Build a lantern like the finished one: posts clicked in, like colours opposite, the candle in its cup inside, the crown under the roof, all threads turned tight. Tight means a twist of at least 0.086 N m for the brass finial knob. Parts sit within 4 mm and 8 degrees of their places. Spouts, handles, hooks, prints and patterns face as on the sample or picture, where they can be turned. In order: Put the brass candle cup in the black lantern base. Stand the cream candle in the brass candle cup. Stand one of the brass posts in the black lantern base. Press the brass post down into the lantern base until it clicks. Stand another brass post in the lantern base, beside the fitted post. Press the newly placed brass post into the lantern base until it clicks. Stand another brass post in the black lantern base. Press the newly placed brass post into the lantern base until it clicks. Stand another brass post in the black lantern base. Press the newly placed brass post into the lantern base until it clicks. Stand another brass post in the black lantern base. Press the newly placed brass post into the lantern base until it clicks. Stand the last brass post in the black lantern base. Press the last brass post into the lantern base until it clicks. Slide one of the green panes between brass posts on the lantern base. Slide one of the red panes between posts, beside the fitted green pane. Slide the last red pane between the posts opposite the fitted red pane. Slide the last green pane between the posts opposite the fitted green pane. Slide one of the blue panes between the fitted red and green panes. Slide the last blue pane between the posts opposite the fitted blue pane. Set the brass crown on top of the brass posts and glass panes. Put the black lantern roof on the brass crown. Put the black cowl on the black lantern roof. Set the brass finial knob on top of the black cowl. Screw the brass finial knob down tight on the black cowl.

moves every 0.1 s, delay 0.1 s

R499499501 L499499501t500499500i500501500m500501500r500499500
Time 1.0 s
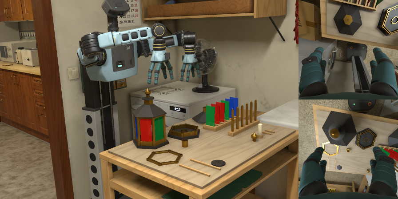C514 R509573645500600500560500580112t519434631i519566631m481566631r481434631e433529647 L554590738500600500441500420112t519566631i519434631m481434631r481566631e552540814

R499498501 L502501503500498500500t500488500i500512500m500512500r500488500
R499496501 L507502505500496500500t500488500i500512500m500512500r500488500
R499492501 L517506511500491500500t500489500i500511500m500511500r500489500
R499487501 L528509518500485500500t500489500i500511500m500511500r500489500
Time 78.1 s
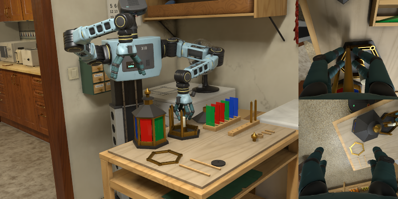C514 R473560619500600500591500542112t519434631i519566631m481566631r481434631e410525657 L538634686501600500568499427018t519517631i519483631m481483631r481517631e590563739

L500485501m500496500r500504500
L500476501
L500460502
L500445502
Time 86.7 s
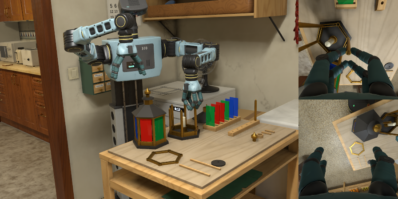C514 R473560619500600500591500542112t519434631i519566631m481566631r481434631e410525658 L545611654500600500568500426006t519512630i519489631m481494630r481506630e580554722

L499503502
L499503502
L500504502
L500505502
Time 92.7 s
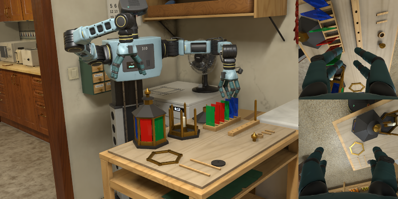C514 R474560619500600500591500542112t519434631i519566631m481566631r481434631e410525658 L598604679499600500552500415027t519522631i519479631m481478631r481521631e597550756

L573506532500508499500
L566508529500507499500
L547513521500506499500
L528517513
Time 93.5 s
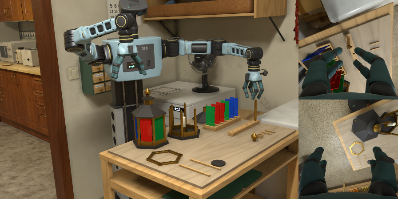C514 R474560619500600500591500542112t519434631i519566631m481566631r481434631e410525658 L630611693499600500541500409027t519522631i519479631m481478631r481521631e598552764

hold
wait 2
L498499500
L497499500
hold
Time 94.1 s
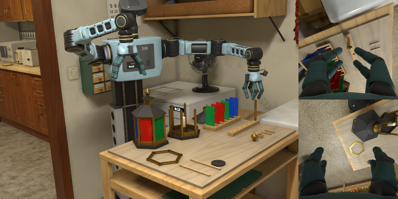C514 R474560619500600500591500542112t519434631i519566631m481566631r481434631e410525658 L630611693500600500541500409027t519522631i519479631m481478631r481521631e598552764

L498499500
hold
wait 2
L499509500t500494500i500505500m500505500r500495500
L499518500500500499500
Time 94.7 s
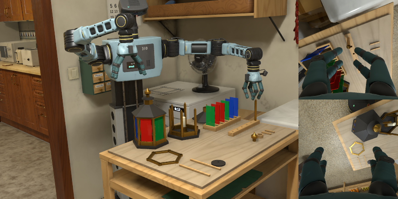C514 R474560619500600500591500542112t519434631i519566631m481566631r481434631e410525658 L630611693500600500541500409027t519522631i519479631m481478631r481521631e598553763

L499522500t500494500i500505500m500505500r500495500
L499519501t500494500i500505500m500505500r500495500
L499513501t500494500i500505500m500505500r500495500
L498507501500500500500t500494500i500505500m500505500r500495500
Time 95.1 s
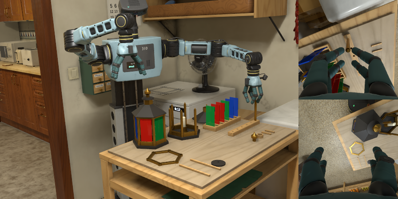C514 R474560619500600500591500542112t519434631i519566631m481566631r481434631e410525658 L630618693500600500541500409014t519515632i519484631m481484631r481516631e598554763

Lt500494500i500505500m500505500r500495500
Lt500499499i500500499m500505500r500495500
Li500500499m500505500r500495500
Lm500505500r500495500
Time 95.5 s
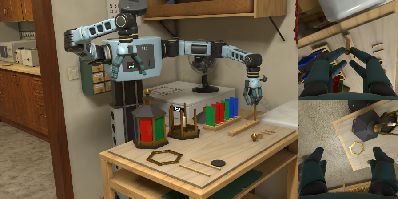C514 R474560619500600500591500542112t519434631i519566631m481566631r481434631e410525658 L629619693500600500541500409008t519510632i519486632m481490631r481510631e598555762

Lt500497499i500503499m500502499r500498499
Lt500493498i500510497m500507496r500493496
Lt500489496i500516494m500513493r500488493
Lt500489495i500518492m500514492r500486492
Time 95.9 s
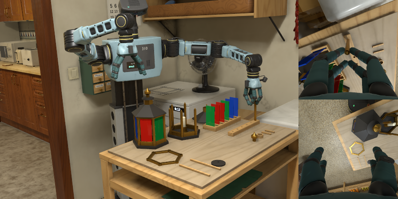C514 R474560619500600500591500542112t519434631i519566631m481566631r481434631e410525658 L630620693500600500541500409007t519509631i519486631m481494630r481506630e598555762

Li500517493r500487493
Lm500513493
hold
L499498501
L499491501
L498481501
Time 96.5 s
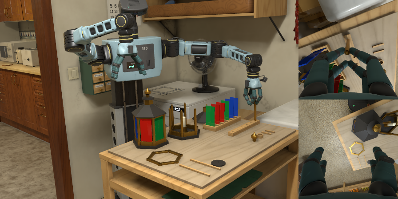C514 R474560619500600500591500542112t519434631i519566631m481566631r481434631e410525658 L630620693500600500541500409006t519509631i519486631m481494630r481505630e598555763

L494463500500502500500
L488447499500506500500
L474437497500514500500
L459437495500522500500
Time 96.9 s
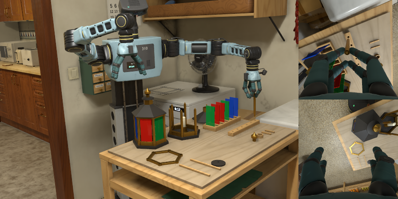C514 R474560619500600500591500542112t519434631i519566631m481566631r481434631e410525658 L628607692500600500538500407006t519509631i519486631m481494630r481505630e598552764

L442447492500531500500e500485498
L431459491501537500500e499487495
L424469490501541500500
L420476489501543501500
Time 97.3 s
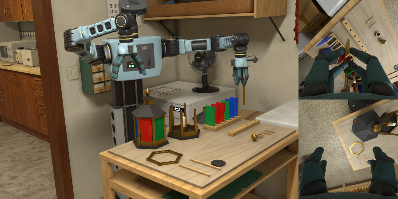C514 R474560619500600500591500542112t519434631i519566631m481566631r481434631e410524657 L606589688501600500498500400006t519509631i519486631m481494630r481505630e598547764

L419479489501544501500
L418481489500544501500
L418482489500544501500
L418485490500544501500e490491464
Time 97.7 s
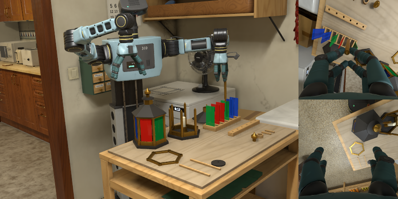C514 R474560619500600500591500542112t519434631i519566631m481566631r481434631e410525657 L583584684501600500456500410006t519509631i519486631m481494630r481505630e598545759

L420497490501543501500
L426512491501540501500
L442534493500531501500
L460551495500522501500
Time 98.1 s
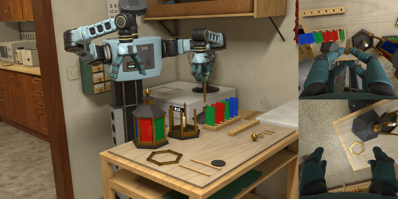C514 R474560619500600500591500542112t519434631i519566631m481566631r481434631e410525658 L558583680501600500419501441006t519509631i519486631m481494630r481505630e595543747

L478562498500512501500
L489564501500506501500
L496553502
L498539502499501501500
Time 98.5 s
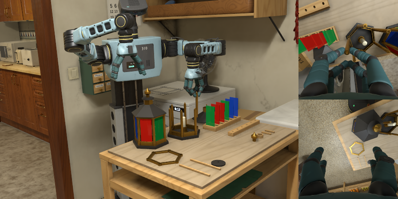C514 R474560619500600500591500542112t519434631i519566631m481566631r481434631e410525658 L551603679501600501412501453006t519509631i519486631m481494630r481505630e593550742

L499522501
L499510501
hold
Lt500491496i500518492
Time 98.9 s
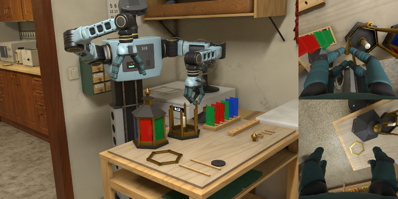C514 R474560619500600500591500542112t519434631i519566631m481566631r481434631e410525658 L550611679500600500411500454006t519509631i519486631m481494630r481505630e593554742

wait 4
L501499502
hold
hold
hold
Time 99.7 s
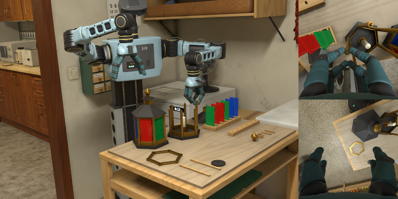C514 R474560619500600500591500542112t519434631i519566631m481566631r481434631e410525658 L551611679500600500411500454006t519509631i519487631m481494630r481505630e593554743

hold
L499500501
L499502501
L499503502
L500504502
L500504501
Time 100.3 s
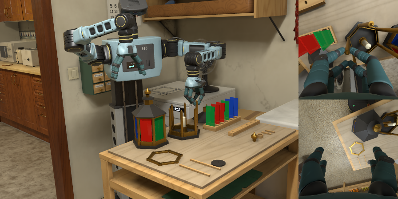C514 R474560619500600500591500542112t519434631i519566631m481566631r481434631e410525658 L551611679500600500411500454006t519509631i519487631m481494630r481505630e593554743

L500505501
L499506501
L498506501
L498506500
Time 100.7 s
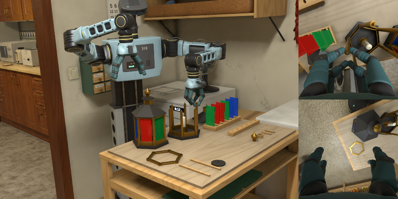C514 R474560619500600500591500542112t519434631i519566631m481566631r481434631e410525658 L551613679500600500411500454006t519509631i519487631m481494630r481505630e593555743

L498506500
L498506500
hold
hold
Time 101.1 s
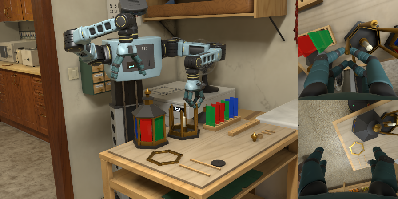C514 R474560619500600500591500542112t519434631i519566631m481566631r481434631e410525658 L550616679500600500411500454006t519509631i519487631m481494630r481505630e593556742

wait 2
Lt500494498i500511496m500508497r500492497
Lt500499499i500502499m500501499r500499499
Lt500502500i500498500m500498500r500502500
Lt500503500i500496500m500496500r500504500
Lt500506500i500494500m500492500r500508500
